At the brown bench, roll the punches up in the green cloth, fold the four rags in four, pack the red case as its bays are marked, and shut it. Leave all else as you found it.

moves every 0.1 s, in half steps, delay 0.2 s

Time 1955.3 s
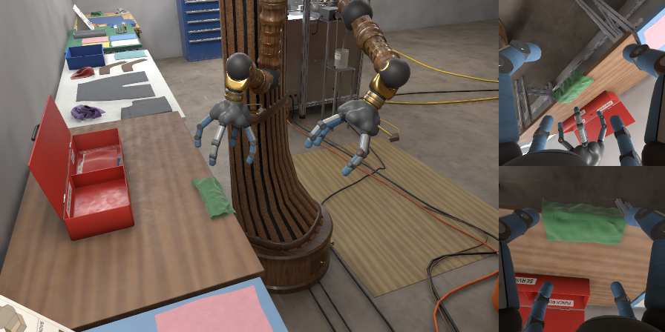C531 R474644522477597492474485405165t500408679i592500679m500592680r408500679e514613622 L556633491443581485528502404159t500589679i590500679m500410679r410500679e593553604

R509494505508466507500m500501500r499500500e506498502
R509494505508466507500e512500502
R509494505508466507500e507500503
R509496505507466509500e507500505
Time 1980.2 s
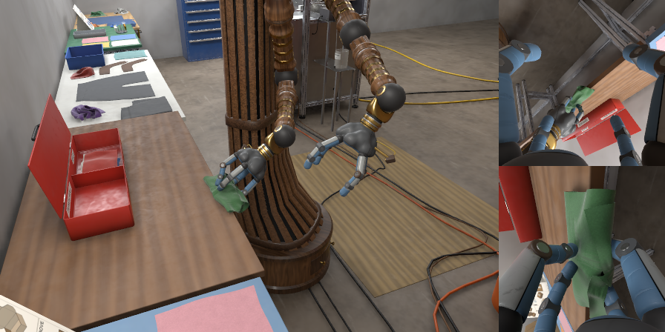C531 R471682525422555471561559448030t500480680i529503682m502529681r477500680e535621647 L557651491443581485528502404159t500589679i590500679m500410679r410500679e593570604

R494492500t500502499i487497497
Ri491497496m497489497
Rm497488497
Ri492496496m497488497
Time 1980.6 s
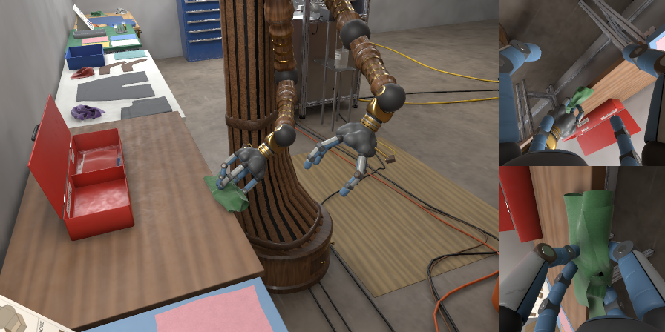C531 R471681525422555471561559448024t500483681i527504683m503526682r477500679e535621647 L557651491443581485528502404159t500589679i590500679m500410679r410500679e593570603

Rm496488497
Rm496487496
R489496502m496486496
Rm496486496
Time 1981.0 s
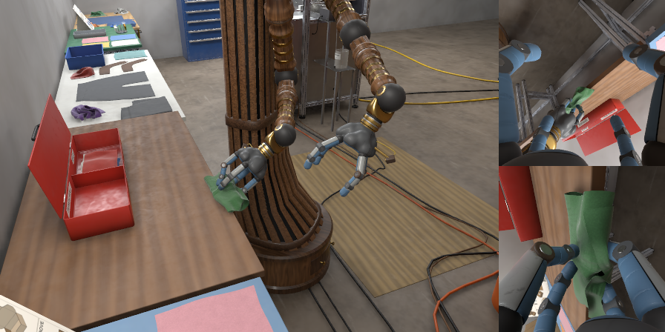C531 R471681525422556471562559448023t500482680i525503682m504524683r477500679e535621647 L557651491443581485528502404159t500589679i590500679m500410679r410500679e593570604

Rm496485496
Rm496484495
Rm496482496
Rm496481496
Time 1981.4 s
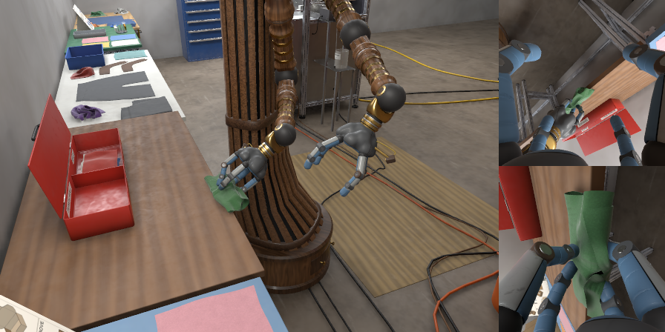C531 R472681525423556470562559448021t500481680i525503682m504522684r477500679e535620648 L557651491443581485528502404159t500589679i590500679m500410679r410500679e593570604

Rt500503498i493497497
Rt500511494i481497491m495475485r512500494
Rt500519489i470497483m494464475r523501487
Rt500525485i462497476m494455466r530501481
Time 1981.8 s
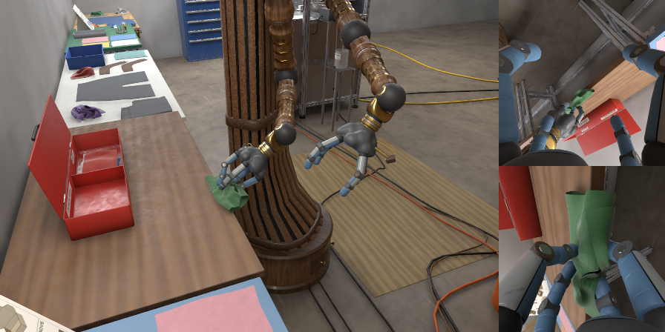C531 R472681525423556470562558448018t500481680i525503682m506518686r477499679e535620648 L557651491443581485528502404159t500589679i590500679m500410679r410500679e593570604

Rr525503484
Rm494455468
hold
hold
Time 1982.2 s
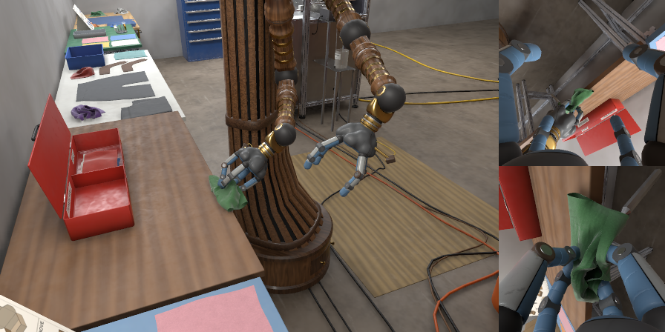C531 R472681525423556470562558448014t500485678i521507680m506519685r486496674e535620648 L557651491443581485528502404159t500589679i590500679m500410679r410500679e593570604

hold
hold
hold
hold
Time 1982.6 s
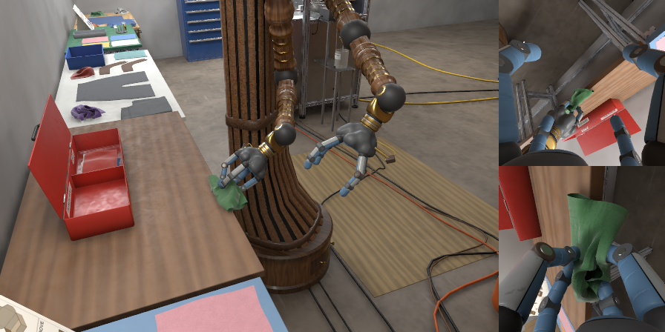C531 R472681525423556470563558448014t500485678i521507680m506519685r486496674e535620648 L557651491443581485528502404159t500589679i590500679m500410679r410500679e593570604

hold
hold
hold
hold
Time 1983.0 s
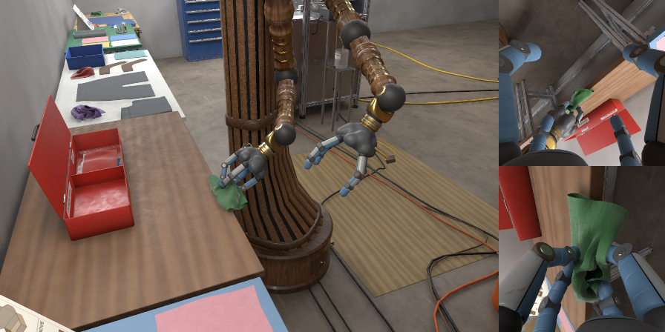C531 R472681525423556470563558448014t500485678i521507680m506519685r486496674e535620648 L557651491443581485528502404159t500589679i590500679m500410679r410500679e593570604

hold
hold
R490488505
R493480506
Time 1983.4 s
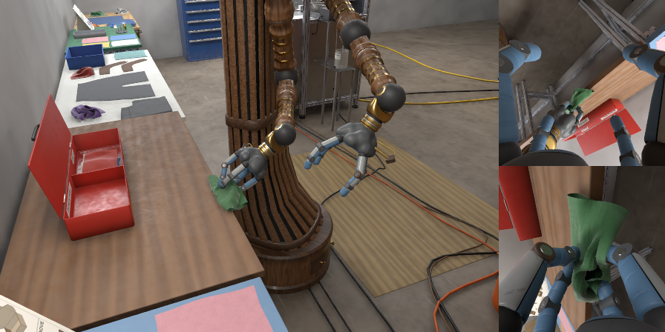C531 R472681525423556470563558448014t500485678i521507680m506519685r486496674e535620648 L557651491443581485528502404159t500589679i590500679m500410679r410500679e593570604

R492472504499504502500
R489468500500502500500e507502492
R488472498501500498500i466493478
R488474498501500496500
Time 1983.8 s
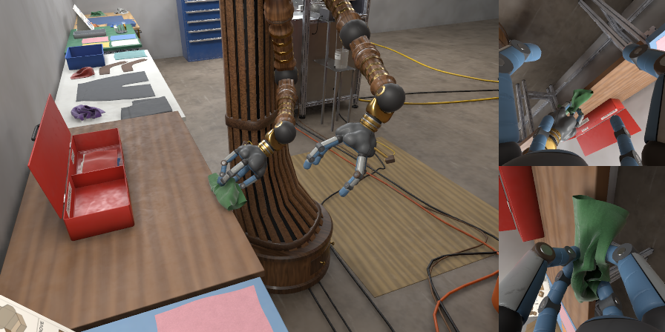C531 R471678525422556471562559447014t500485678i521507679m506518684r486496674e535620648 L556651491443581485528502404159t500589679i590500679m500410679r410500679e593570603

R484474496
R482476496501500496500
R481480495501500496500
R479484494501502496500
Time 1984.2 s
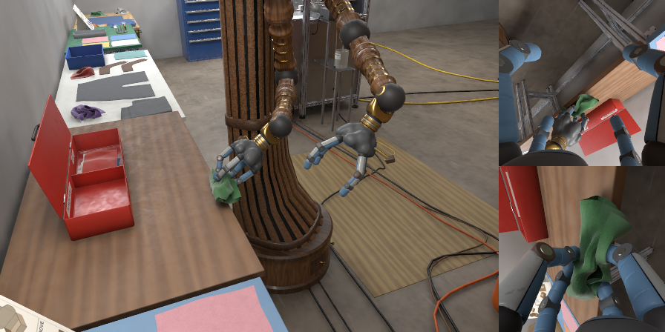C531 R468673524424558472563558448014t500485678i521507679m506518684r486496674e536621647 L556651491443581485528502404159t500589679i590500679m500410679r410500679e593570604

R478486496502500494500
R476486495502500494500
R476486495502500494500
R479488494502500494500
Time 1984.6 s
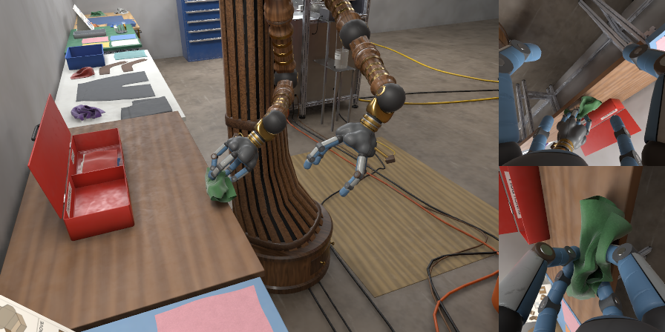C531 R464670523426562473565556449014t500485678i521507679m506518684r486496674e535622644 L556651491443581485528502404159t500589679i590500679m500410679r410500679e593570604

R475490493501500496500
R473492492501500496500
R470492493501500496500
R470492493500500496500
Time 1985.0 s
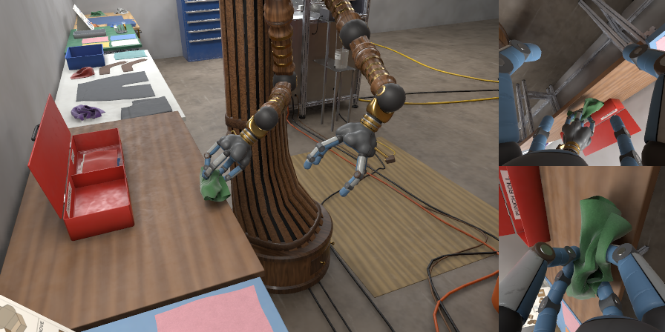C531 R459669521428565474567554450014t500485678i521507679m506518684r486496674e533624641 L556651491443581485528502404159t500589679i590500679m500410679r410500679e593570604

R470492493500500496500
R471492491501500496500e499512470
R475494493
R479494494501500498500
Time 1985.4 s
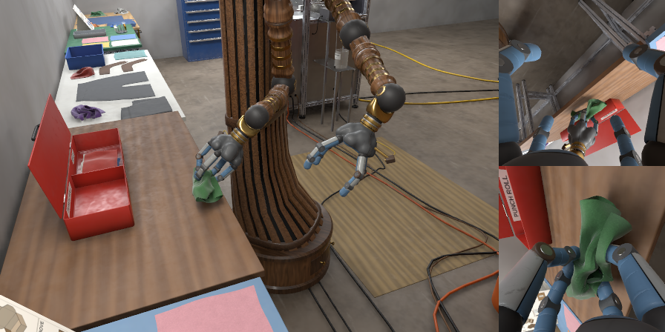C531 R452668518431568474569552450014t500485678i521507679m506518684r486496674e532626636 L556651491443581485528502404159t500589679i590500679m500410679r410500679e593570604

R478496496501500496500
R478496496
R479496494501500498500
R481496495501500498500
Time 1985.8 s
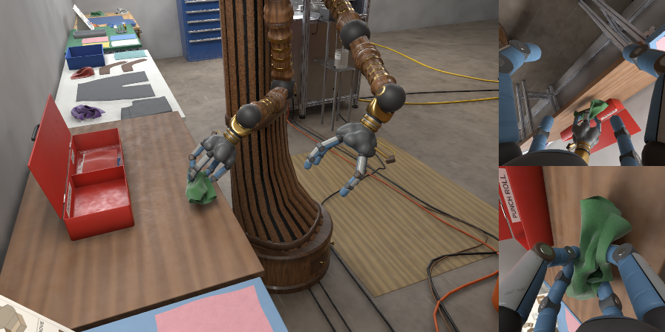C531 R447668516433570475571551451014t500485678i521507679m506518684r486496674e531628631 L556651491443581485528502404159t500589679i590500679m500410679r410500679e593571604

R487496500
hold
hold
hold
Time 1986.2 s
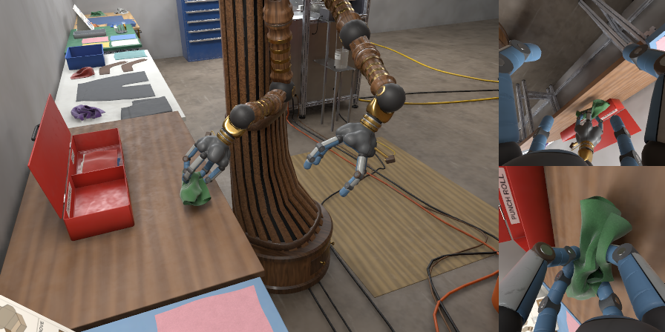C531 R443668515434571476571550451014t500485678i521507679m506518684r486496674e530629628 L556651491443581485528502404159t500589679i590500679m500410679r410500679e593571604

hold
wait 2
R505492510501498498500
R509488521501496498500
R512486526501496498500
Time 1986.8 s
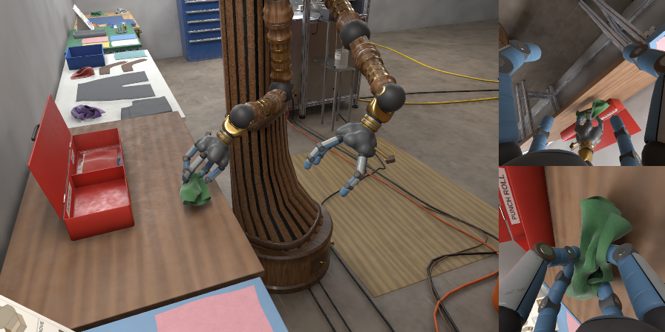C531 R443668515434571476571550451014t500485678i521507679m506518684r486496674e530629628 L556651491443581485528502404159t500589679i590500679m500410679r410500679e593571604

R514488526501496496500
R512486524501496496500
R511488523501494498500
R507492522501494498500
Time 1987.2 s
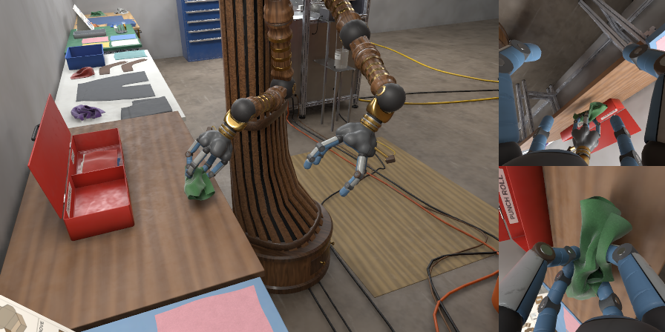C531 R446666520436573474574549454014t500485678i521507679m506518684r486496674e531627633 L557651491443581485528502404159t500589679i590500679m500410679r410500679e593571604

R505496521501494498500
R504498523501494498500
R504498523501494496500e510492514
R505496521501494496500
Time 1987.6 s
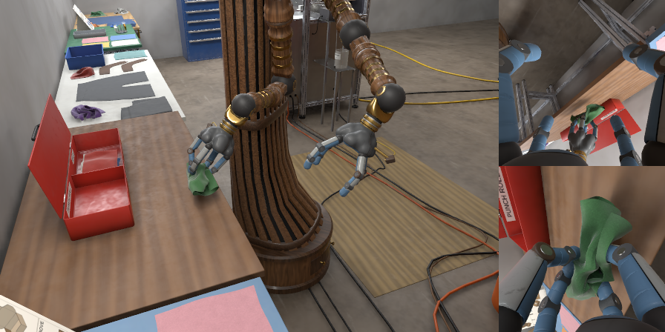C531 R448665524439574472577548458014t500485678i521507679m506518684r486496674e532625638 L556651491443581485528502404159t500589679i590500679m500410679r410500679e593570604

R504498518501494498500
R496506511501496498500
R485514505501498496500
R481518499
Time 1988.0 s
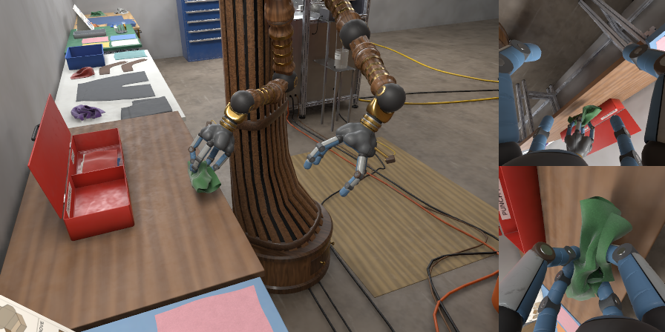C531 R449665528442576470580546462014t500485678i521507679m506518684r486496674e533623643 L557651491443581485528502404159t500589679i590500679m500410679r410500679e593570604

R481518499501498498500
R484518498501498498500
R485514499501500498500
R490514503501500498500
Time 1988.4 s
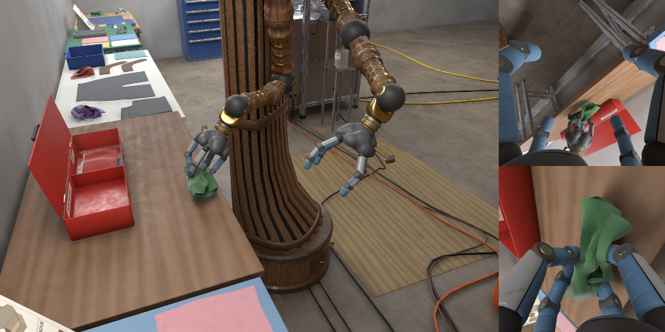C531 R445670527444577470581545463014t500485678i521507679m506518684r486496674e532624641 L556651491443581485528502404159t500589679i590500679m500410679r410500679e593570604

R497512503501500498500
R501510503501500498500
R503510503501500498500
R504510506501500498500
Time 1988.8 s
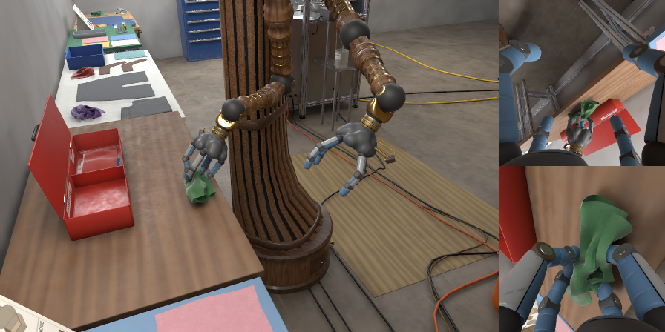C531 R443674527445578471582544463014t500485678i520507679m505518684r486496674e531625640 L556651491443581485528502404159t500589679i590500679m500410679r410500679e593570604

R507508505500502500500
R509508505
R511508506500502500500
R510508508501504498500
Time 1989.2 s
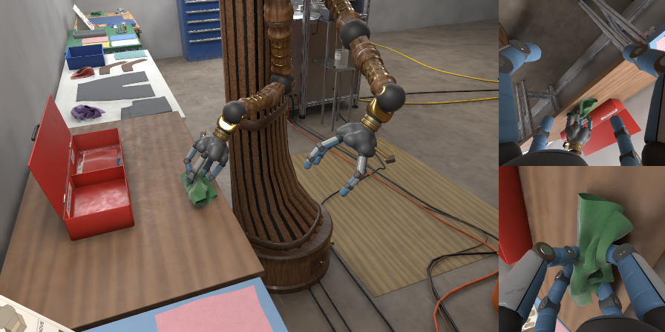C531 R445676527445579472582544463014t500484678i520507679m505518684r486495674e531625640 L556651491443581485528502404159t500589679i590500679m500410679r410500679e593570604

R508508507m495456469
R505504504498502499500e510500497
hold
hold
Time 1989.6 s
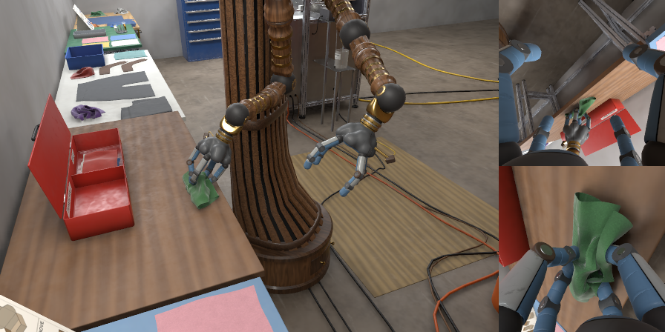C531 R447678528445579473581544462013t500485678i520507679m505518684r486495674e531624640 L557651491443581485528502404159t500589679i590500679m500410679r410500679e593570604

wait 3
Rt500520487i469493480m496458471r519505487
Rt500518489i472493483m496461474r516505490
R499498502t500517490i474496484m496463476r515504491
Rt500512493i480496489m496473483r510504495
Rt500502498i492496496m496493494r501504501
Rt500495500i501496499m496504495r493504504
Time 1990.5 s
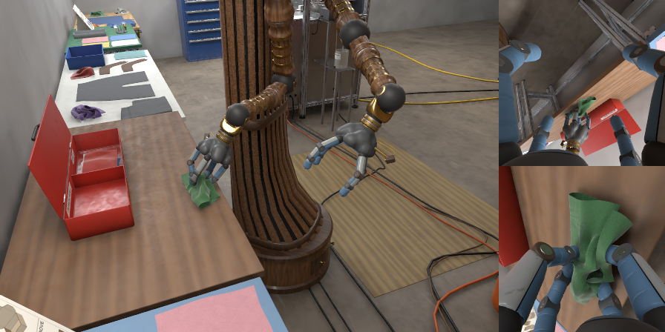C531 R447678528445579473581543461014t500484678i520507679m505518684r486495674e533624640 L556651491443581485528502404159t500589679i590500679m500410679r410500679e593570604

Rt500495500i502496500m496504495r493504504
R499496502t500495500i503492500m497505496r493505503
Rt500495500i503493500m498505497
Rt500494500i505493500m498506498r495502501
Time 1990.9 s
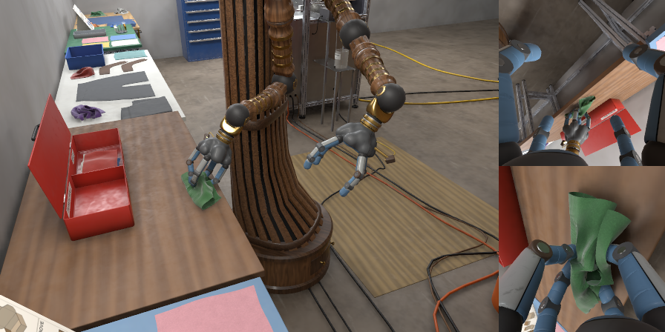C531 R447678528445579473581543461021t500480679i521505679m501520679r481498678e532624640 L556651491443581485528502404159t500589679i590500679m500410679r410500679e593570604

R499498502t500495500r496501500
Rt500499500m500502501r498500499
Rt500497500i506499499m501503502r496500499
Rt500498500i505500499
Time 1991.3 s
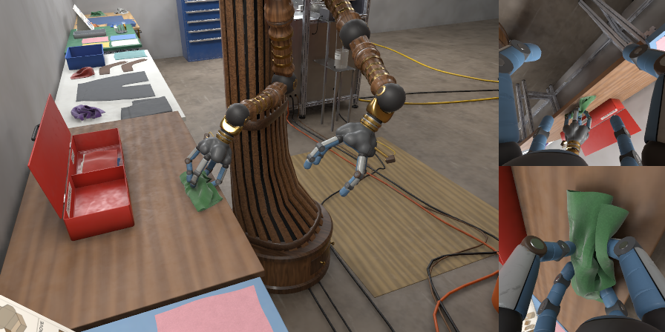C531 R447678528445579473581543461035t500473679i527498679m499527677r474500679e532624640 L557651491443581485528502404159t500589679i590500679m500410679r410500679e593570604

R499498502t500496500i506500499m501503501r495500500
R499496502t500497500i505501500m500504501r496500501
Rt500496500i505501500m500505500r496500500
R499496502500502500500t500496500i505501500m500506500r495500500
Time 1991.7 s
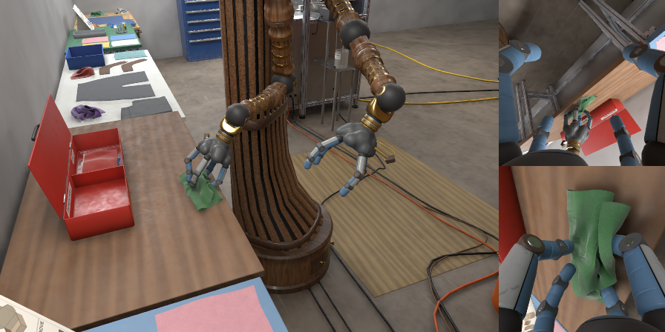C531 R447678527445579473581543461040t500470679i533498678m500530679r471500678e532624640 L556651491443581485528502404159t500589679i590500679m500410679r410500679e593570604

R499494502t500496500i504501500
R500494500t500495500i505501500m500506500r495500500
R500496500500502500500m499505500r496500500
R501496503t500495500m499505500r495500500
